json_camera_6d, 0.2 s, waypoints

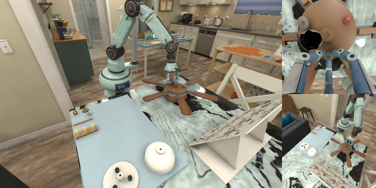R 228 -93 962, 9 89 45, -99 4 11, 20, tips 0 -19 147, 15 9 146, -16 9 145. Base. Camera 574, 0 -82 -57
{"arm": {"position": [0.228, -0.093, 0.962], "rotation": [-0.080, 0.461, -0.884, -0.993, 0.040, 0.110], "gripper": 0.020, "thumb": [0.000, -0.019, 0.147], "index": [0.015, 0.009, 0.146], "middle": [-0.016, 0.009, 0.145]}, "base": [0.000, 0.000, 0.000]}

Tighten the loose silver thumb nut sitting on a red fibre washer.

{"arm": {"position": [0.228, -0.093, 0.962], "rotation": [-0.080, 0.460, -0.884, -0.993, 0.042, 0.111], "gripper": 0.006, "thumb": [0.000, -0.016, 0.145], "index": [0.011, 0.008, 0.144], "middle": [-0.013, 0.007, 0.144]}, "base": [0.000, 0.000, 0.000]}
